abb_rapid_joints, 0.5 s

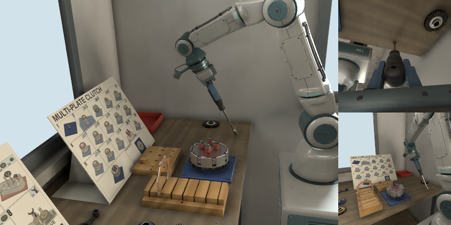R joints -5 15 -25 103 -12 83 -41, 410 -163 999, -40 -18 -90, 41 -91 0, 31. Torso joints 413. Base. Camera 230 1056 1402, 27 -90 -35, -96 -26 -6
MoveAbsJ [-5.5,14.8,-25.1,103.1,-11.7,82.8,-40.7], vmax, fine, tool0;
g_MoveTo 31.4;
Set_torso [412.8];
Set_base [0.0,0.0,0.0];

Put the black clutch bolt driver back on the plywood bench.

MoveAbsJ [-5.0,16.8,-23.7,102.4,-7.1,76.9,-40.2], vmax, fine, tool0;
g_MoveTo 29.4;
Set_base [-0.1,0.0,0.0];
